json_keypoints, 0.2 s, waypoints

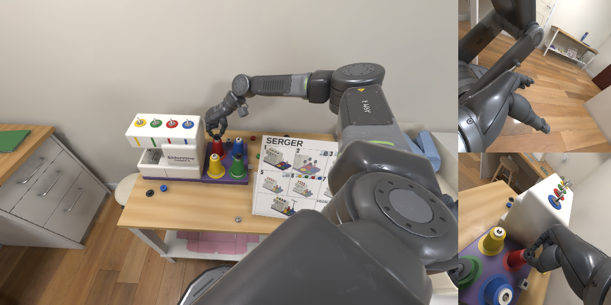R 508 -331 913, 0 0 -100, 54 84 0, 5, tips 15 32 124, 16 60 125, 6 45 62, -10 43 56, -22 42 51. L -82 334 539, -77 44 -47, 51 86 -3, 96, tips 15 12 123, 21 -106 124, 4 -106 125, -13 -107 122, -28 -104 102. Base. Head -37 49. Camera 60 -49 1420, 51 -40 -76, -61 -80 1
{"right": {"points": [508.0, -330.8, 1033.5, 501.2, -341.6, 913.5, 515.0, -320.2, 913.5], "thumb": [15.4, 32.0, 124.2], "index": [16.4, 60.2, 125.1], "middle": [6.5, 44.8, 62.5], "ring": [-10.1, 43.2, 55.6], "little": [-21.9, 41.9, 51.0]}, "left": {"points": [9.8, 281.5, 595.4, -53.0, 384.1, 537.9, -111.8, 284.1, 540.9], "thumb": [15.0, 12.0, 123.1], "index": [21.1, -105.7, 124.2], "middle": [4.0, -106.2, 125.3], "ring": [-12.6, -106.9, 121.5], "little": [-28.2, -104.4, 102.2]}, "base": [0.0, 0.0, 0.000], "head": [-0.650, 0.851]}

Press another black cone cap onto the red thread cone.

{"right": {"points": [509.0, -330.6, 1031.3, 503.8, -339.1, 911.3, 514.6, -322.3, 911.3], "thumb": [17.0, 48.7, 118.7], "index": [18.7, 43.8, 118.9], "middle": [6.5, 44.8, 62.4], "ring": [-10.2, 43.5, 55.3], "little": [-21.4, 41.2, 51.2]}, "left": {"points": [9.9, 281.5, 595.4, -52.9, 384.0, 537.9, -111.7, 284.1, 540.9]}, "base": [0.3, 0.0, 0.000]}
